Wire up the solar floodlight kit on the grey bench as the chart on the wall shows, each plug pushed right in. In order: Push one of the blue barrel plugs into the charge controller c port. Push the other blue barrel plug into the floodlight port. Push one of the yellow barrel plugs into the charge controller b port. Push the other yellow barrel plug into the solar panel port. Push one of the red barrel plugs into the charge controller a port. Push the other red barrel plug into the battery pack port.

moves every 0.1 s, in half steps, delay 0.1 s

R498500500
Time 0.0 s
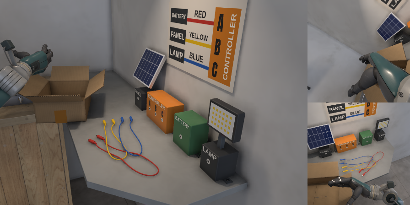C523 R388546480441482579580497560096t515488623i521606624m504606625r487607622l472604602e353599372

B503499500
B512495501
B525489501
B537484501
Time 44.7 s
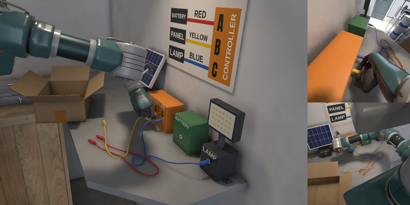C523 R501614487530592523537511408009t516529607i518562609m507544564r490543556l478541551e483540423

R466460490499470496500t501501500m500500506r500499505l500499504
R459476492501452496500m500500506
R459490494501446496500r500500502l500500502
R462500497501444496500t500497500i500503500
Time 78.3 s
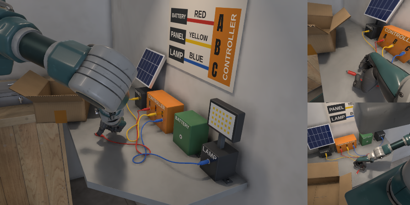C523 R455620461456587521543500590010t517529606i517565608m506543574r490540566l478539560e477534360

R496500501
R490506502
R485514504
R481520505
R483522504
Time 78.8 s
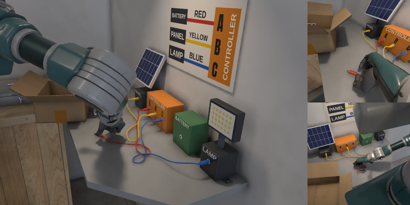C523 R453622461456587521543500590010t517529606i517565608m506543574r490540566l478539560e476537360

R486522503
R490522502
R494516501
R496510501
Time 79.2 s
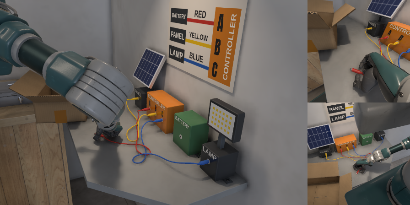C523 R451627461456587521543500590010t517529606i517565608m506543574r490540566l478539560e475542361

R496506501
hold
Rt500500501
hold
Rt500502501i500497500
R496506501t500504501i501495500
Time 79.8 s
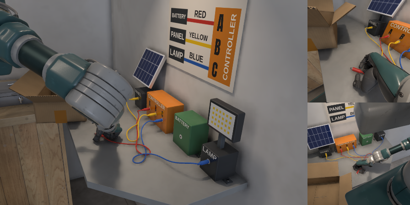C523 R451627462456587521543500590009t518530606i518565608m506543574r490540566l478539560e475542361

hold
R498504500i500495500
R498502500t499502500i500495500
R498502500t499502500i500495500
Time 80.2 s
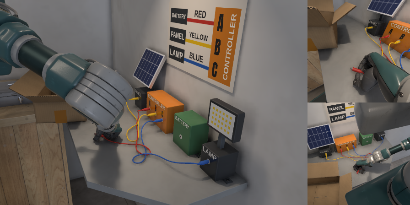C523 R451627462456587521543500590003t518533606i518558608m506543574r490540566l478539560e475542361

Rt499503500i501495500
Rt500503498i501497498
R498498499t501511494i502490493m500500498r500500498l501501498
R500476498500502500500t502518489i504484488m500500497r500500497
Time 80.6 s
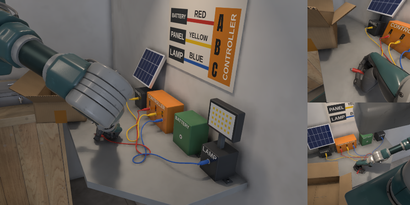C523 R451627462456587521543500590000t518535605i519556607m506543573r490540566l479539559e475542361

R506450499498508500500t501514493i503487492m500500497r500500497l501500497
R525446494496526501500t501509496i502491495m500500497r500500497l501500497
R548454486495544503500t500507497i501493496m500500497r500500497
R561472480495554503500t501508496i502492495m500500497r500500497l500500498
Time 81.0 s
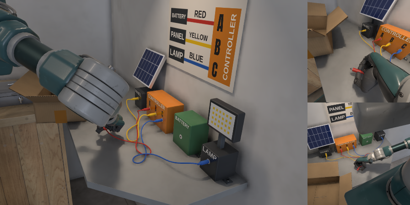C523 R457617460459587526559503581000t518535606i519556607m506543569r490540562l479540555e471539353

R564486484495556503500t501507496i502493496m500500497r500500497l500500498
R564494485495556503500t501509495i502491495m500500497l500500498
R565496487495558503500t501511494i501489493m500500497r500501497l500501498
R562496486495558503500t501513492i501487491m500500497l500501498
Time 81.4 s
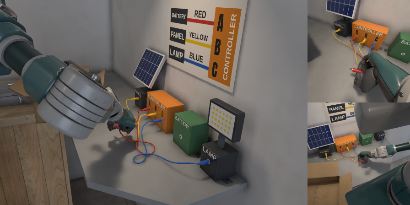C523 R473615457470588538587508549000t518535606i521556607m506543565r491540559l479540553e467542349

R560496485495556503500t502515491i501485490m500501498
R560496485495556505500t503518489i499484489r499501499l500501499
R556496484495558505500t504518488i502483488m500501499
R551496481495558505500t503520488i504481488m500501499r500501499l500501499
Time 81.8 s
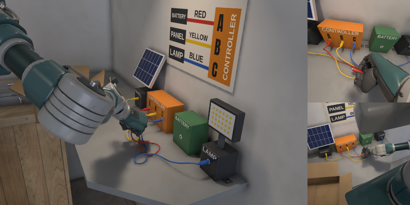C523 R487614454485588544599513509000t518535605i519556607m506544563r490541557l478541551e467545351

R544496478495556505500r500502499e511508518
R539496475498556507500
R535496475500556506500
R530498474500556508500
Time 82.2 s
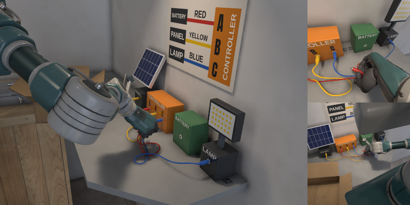C523 R497614448500589546593517467000t518535606i519555608m506545563r490543556l478542551e469547354

R530496474500556508500
R528496474501556506500t502516491i503484490
R528496472501556506500t502514493i503487492
R528496474500556508500t501509496i501491495m500500499r500501499
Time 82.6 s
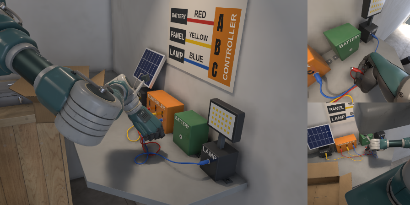C523 R504613442514589544570522432000t518535606i519555608m506545563r490543556l478542551e470550358

R531498476500556508500i502491495
R535504483501548506500t501512494i502489493
R539508490501540504500t501511494i502490493
R535512499499524504500t501510495i500490494m500500501
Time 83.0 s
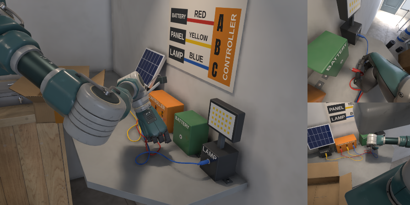C523 R513614438525589537540526412000t518535606i524555608m506545562r490544555l478542551e472553364

R529514509499510502500
R516510506t503510494
R503502503
R496498501500500498500
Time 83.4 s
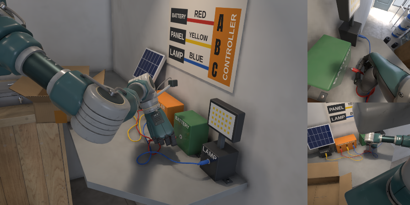C523 R517616439525590536535526410000t518535606i519555608m506545563r490544555l478542551e473554367

hold
hold
R500500502498494507500
R503500503495488512500
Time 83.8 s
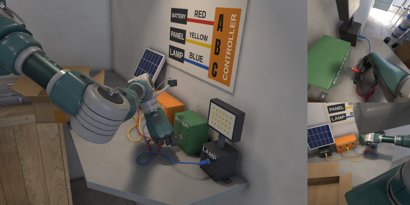C523 R517616439524591535536525410000t519535606i519555608m506545563r490544555l478542551e473554368

R505498505495486512500
R504498507496488509500
R503500503497494505500t502510496
R499500502499498502500
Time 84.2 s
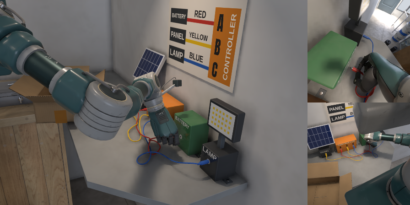C523 R518617440515593534541525413000t519535606i519555608m506545563r490544555l478542551e474553369

hold
hold
R500498502
R503498503
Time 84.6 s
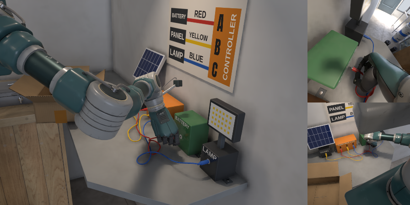C523 R518617440514593534541525413000t519535606i519556608m506545563r490544555l478542551e475553369

R505498505
R505498503
R503498503
R501498504
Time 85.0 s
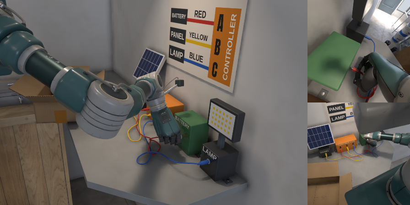C523 R520616441514593534541526413000t519535606i519555608m506545563r490544555l478542551e475553370

R503498503
hold
R502498501t502512494i502489492
Rt502514493i502487491
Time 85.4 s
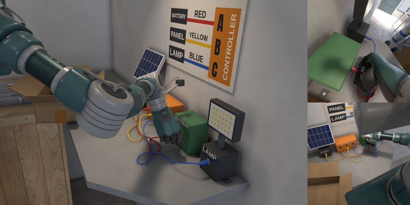C523 R520616441514593534541525413000t519535606i519555608m506545563r490544555l478542551e475553371

Rt502516491i503485490
Rt503518490i504484489
Rt503520488i504481486
R500498502
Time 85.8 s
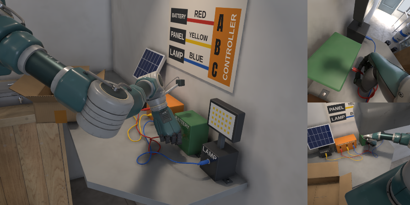C523 R520616441514593534542526413000t519535606i519555608m506545563r490544555l478542551e475553371

R502498501
hold
R502498501
R505498503
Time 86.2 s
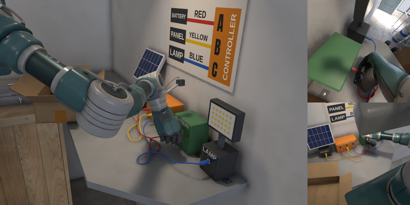C523 R521616441514593534542525413000t519535606i519555608m506545563r490544555l478542551e475553371

hold
R507498504
R507498504
R510498506
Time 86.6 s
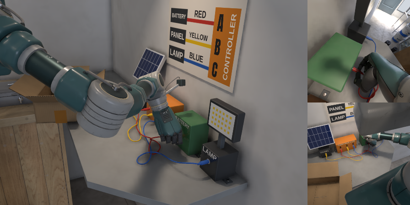C523 R521616441514593534541525413000t518535606i519555608m506545563r490544555l478542551e475553371

R510498506
R512498507
R515498509
R515496509
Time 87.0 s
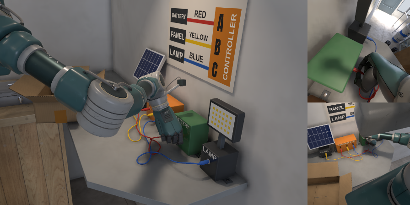C523 R522616441514593534542525413000t517536606i519555608m506545563r490544555l478542551e476553372

R514498507
hold
hold
R507498504t504516492i504485490
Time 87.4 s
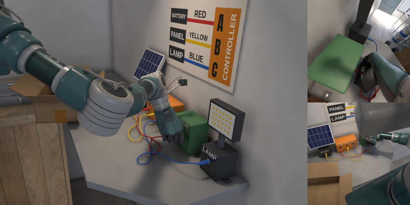C523 R523616442514593534542525413000t517535606i519555608m506545563r490544555l478542551e476553373

R505498503t501505498i501494497
R503498503t500499500i500501500
R500498502t500499500
Rt501498500i500502500
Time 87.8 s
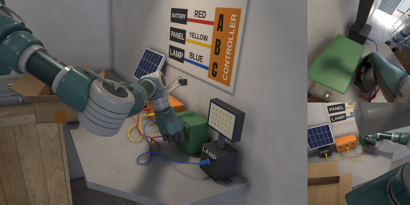C523 R523616442514593534542525413002t517534606i518557608m506545563r490544555l478542551e476553372

R496494501t501497500i500502500
R492476494t500494501i499507500m500499502r500499501l500499501
R485456489t500494501i499508499m500499505r500497503
R467436492t500498500i499505499m500500506r500498504l500499504
